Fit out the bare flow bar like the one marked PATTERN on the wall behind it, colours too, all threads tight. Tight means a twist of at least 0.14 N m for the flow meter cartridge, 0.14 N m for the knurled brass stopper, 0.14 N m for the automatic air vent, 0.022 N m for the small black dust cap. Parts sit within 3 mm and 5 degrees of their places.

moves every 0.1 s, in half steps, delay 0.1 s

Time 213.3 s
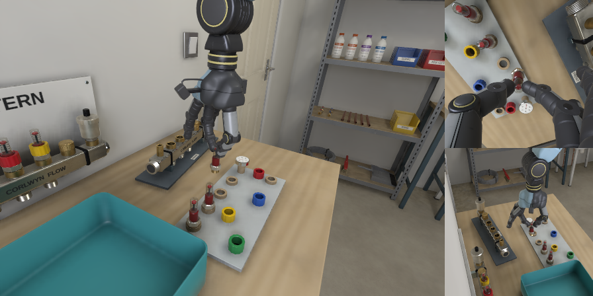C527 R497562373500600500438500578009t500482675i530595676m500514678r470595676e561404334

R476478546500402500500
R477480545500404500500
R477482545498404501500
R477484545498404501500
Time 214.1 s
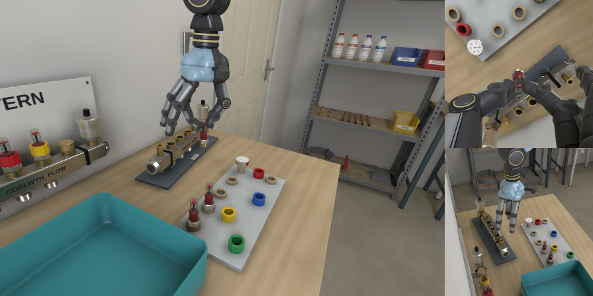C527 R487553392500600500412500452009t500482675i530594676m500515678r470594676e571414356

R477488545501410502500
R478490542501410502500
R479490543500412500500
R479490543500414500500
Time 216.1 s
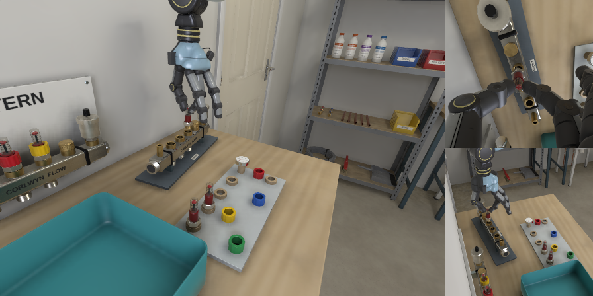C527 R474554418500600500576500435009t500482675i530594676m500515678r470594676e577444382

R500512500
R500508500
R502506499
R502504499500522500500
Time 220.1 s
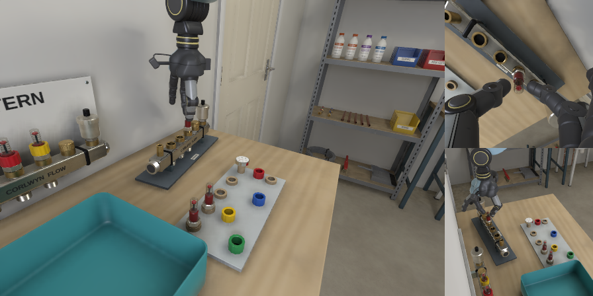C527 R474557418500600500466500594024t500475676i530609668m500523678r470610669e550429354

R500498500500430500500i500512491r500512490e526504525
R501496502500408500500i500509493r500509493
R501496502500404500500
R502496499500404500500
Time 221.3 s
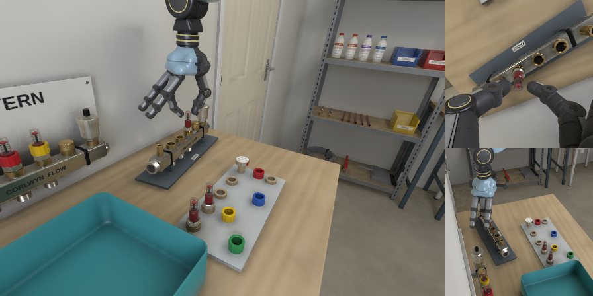C527 R474556418500600500422500437025t500475676i530623659m500523678r470625657e564434369

R500502500500408500500
R500500500500408500500
R499502498500408500500
R500504500499408498500
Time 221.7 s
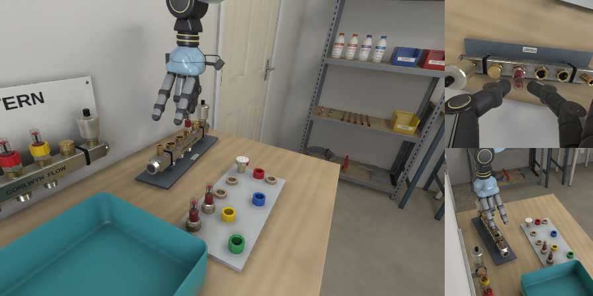C527 R474556418500600500479500402025t500475676i530623659m500523678r470625657e569437374

R500504500499408498500e520528528
R500502500500408500500
R500504500500408500500
R500502500500408500500e520530525
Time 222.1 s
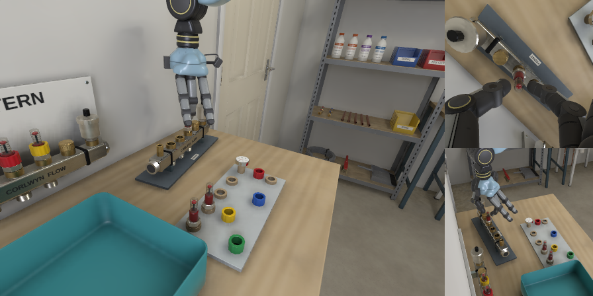C527 R474556418500600500544500410025t500475676i530623659m500523678r470625657e573442379

R499502498500434500500
R501502502500472500500e513516513
hold
R499500498i500502498
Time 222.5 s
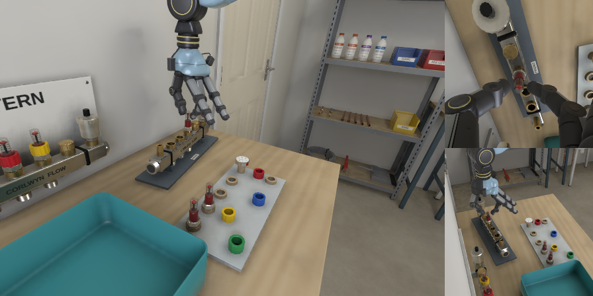C527 R474557419500600500574500433025t500475676i530623659m500523678r470625657e577447383

R500498500500500500500t500504500m500496500
Rm500495500
Rt500505500m500495500
Rt500505500m500495500
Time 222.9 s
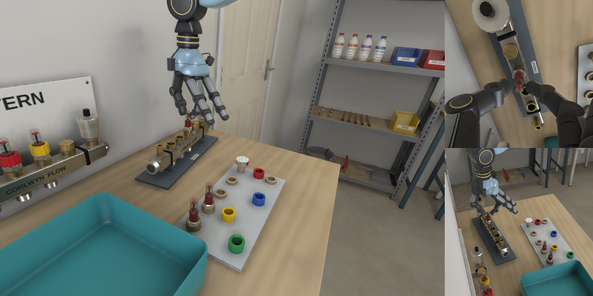C527 R474557419500600500574500433018t500478676i530622659m500520678r470625657e577447383

Rt500504500m500495500
Rt500504500m500495500
Rt500501500m500498499
Rt500505498i500501499m500492496r500498502
Rt500509496i500497503m500485493r500494505
R500500500500502500500t500511495i500493506m500483492r500492507
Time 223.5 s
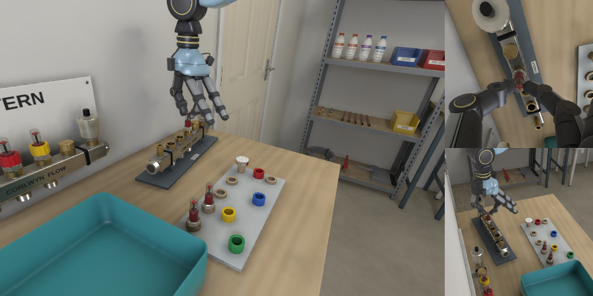C527 R474557419500600500574500433012t500482676i530622660m500516678r470624657e577447383

R499500498500526500500i500491507m500483493r500492507
R499500498500562500500i500491507r500492506
R499498498500586500500i500493505r500492506
R500498500500594500500i500495503r500493505
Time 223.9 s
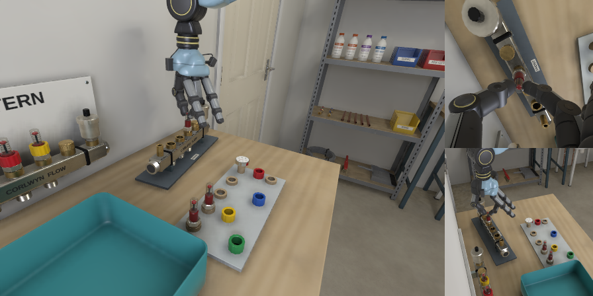C527 R474557419500600500559500419009t500483675i530613667m500515677r470615665e575446382

R500498500500594500500i500497502r500493505e486478480
R499498498501592502500i500496502r500496503
R500500497501592502500i500495503
R500500497500592500500
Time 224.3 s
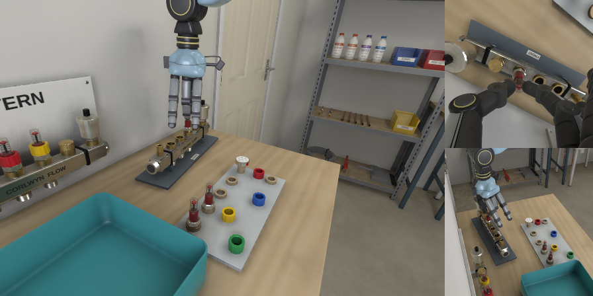C527 R474557419500600500496500400009t500483675i530608670m500515677r470608671e572441378

R500500500500594500500i500495503r500501499
R500500500500594500500e481484480
R502500499500594500500
R502500499500594500500
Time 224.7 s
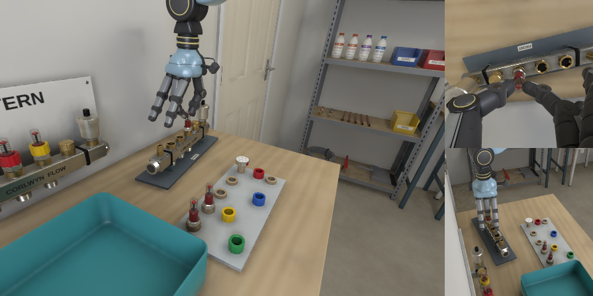C527 R474557418500600500434500425009t500482675i530602673m500515677r470605672e567437373

R500500497500596500500
R500500497500598500500
R502500499500598500500
R502498499500596500500e480486475
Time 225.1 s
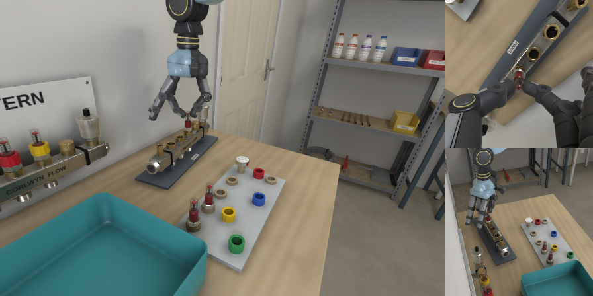C527 R474557418500600500401500485009t500482675i530601674m500515677r470604673e562433367

R500498497501596502500
R502500499500596500500
R502498499500596500500
R500498500500596500500
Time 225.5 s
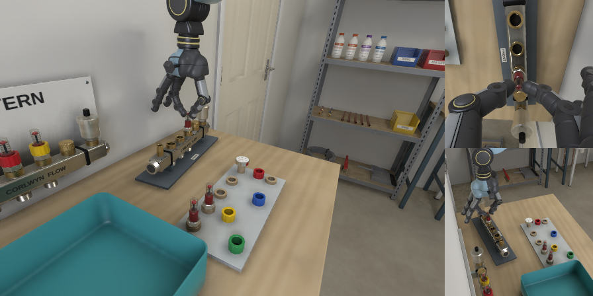C527 R474557418500600500415500552009t500483675i530601674m500515677r470604673e557431362

R502498499500596500500m500485494r500505497
R502498499500572500500t500505498m500493497r500502499
R500498500500536500500t500499500m500499500r500499500
Rm500501500r500498501
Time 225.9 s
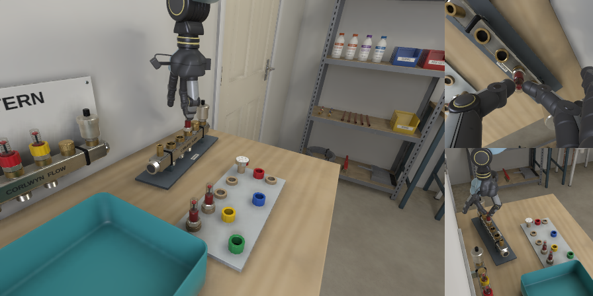C527 R474557418500600500463500593010t500483675i530601674m500515678r470606672e552429356

Rt500499500
Rt500499500m500501500r500497502
R502500499t500498500i500503498m500502500r500501500
Rt500495500m500505500r500502499
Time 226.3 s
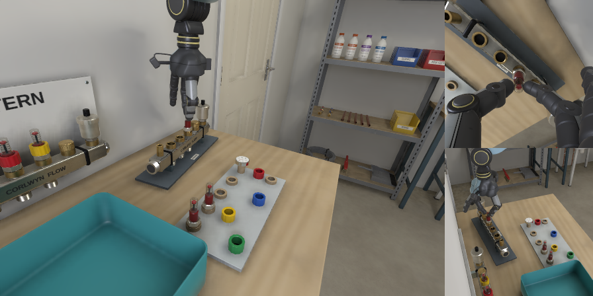C527 R474557418500600500467500594014t500480675i530601674m500517678r470603674e551429356

Rt500496500r500504498
R500500500i500507496m500503500r500508495
Ri500513491r500512491
R500500500500476500500t500499500i500514490m500501500r500510493e512502511
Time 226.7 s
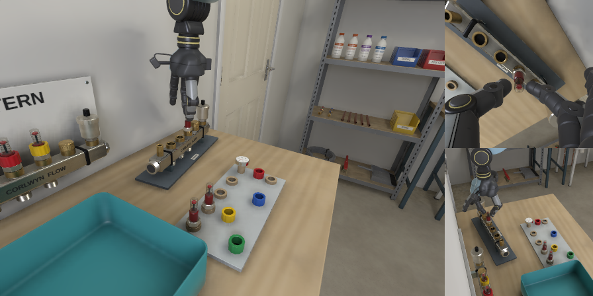C527 R474557418500600500467500594022t500476676i530607671m500522678r470607671e552429356

R500498500502438499500i500512491r500514489
R500498500500412500500i500510492
R499496498500402500500
R500496500500402500500r500508493
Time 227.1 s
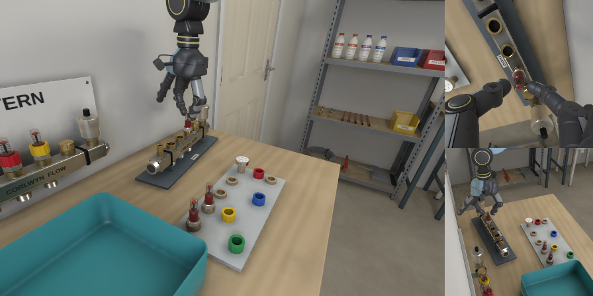C527 R474557418500600500428500570023t500476676i530622660m500522678r470618663e555429359

R500496500500404500500i500502498r500505496
R500498500499404498500r500505496e530514530
R500498500499404498500
R500498500500404500500
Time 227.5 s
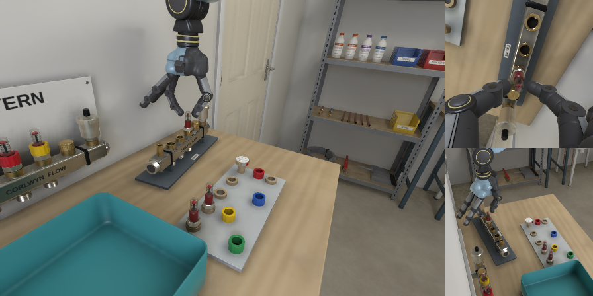C527 R474556418500600500400500506023t500476676i530624657m500522678r470623658e560431365

R500498500500404500500r500502498
R500498500500404500500
R500500500500404500500
R500502500500406500500e524522529
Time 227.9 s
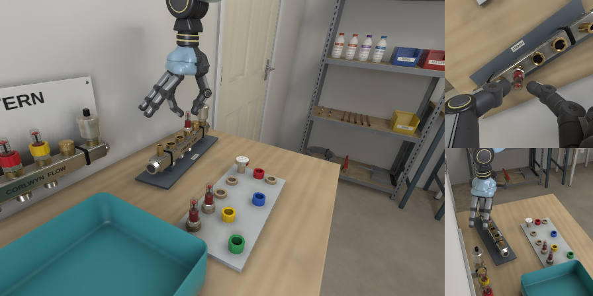C527 R474556418500600500420500440024t500476676i530624657m500522678r470623659e565434370

R500500500499406498500
R500500500499408498500
R500504500500408500500
R500504500500408500500
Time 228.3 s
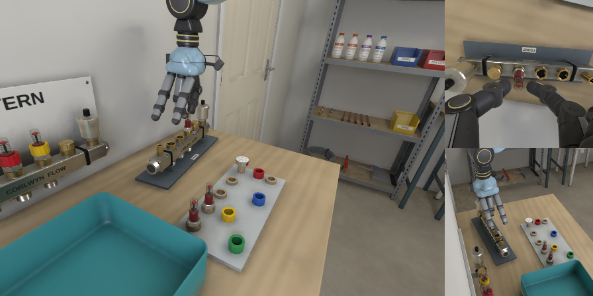C527 R474556418500600500475500403024t500476676i530624657m500522678r470623659e570439376

R500504500500408500500e520526525
R500504500500408500500
R500502500500408500500
R500502497500408500500e528546534
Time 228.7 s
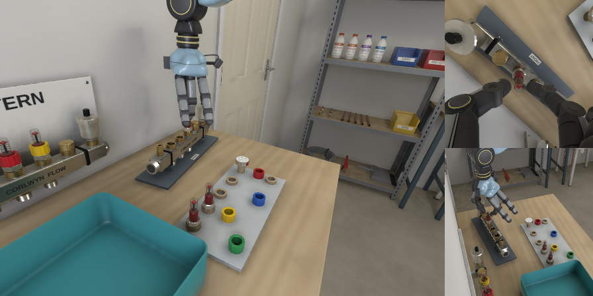C527 R474557419500600500541500409024t500476676i530624657m500522678r470623659e574444380

R499502498500428500500e535556539
R503504503500464500500
hold
hold
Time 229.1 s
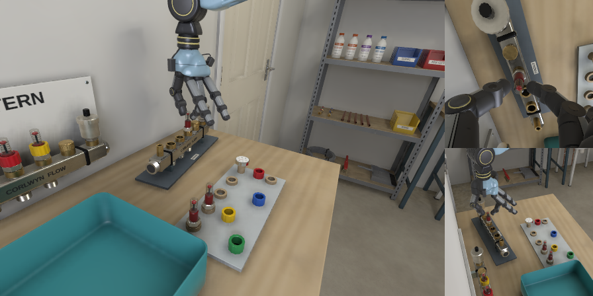C527 R474557419500600500575500433024t500476676i530624657m500522678r470623659e579452386

R499500498
hold
Rt500501500m500498500r500502498
Rt500504500m500495500
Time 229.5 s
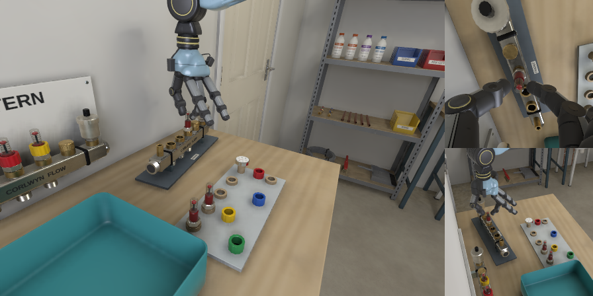C527 R474557419500600500574500433024t500476676i530624657m500522678r470623659e579452386

hold
Rt500504500m500495500
Rt500504500m500495500
Rt500504500m500495500
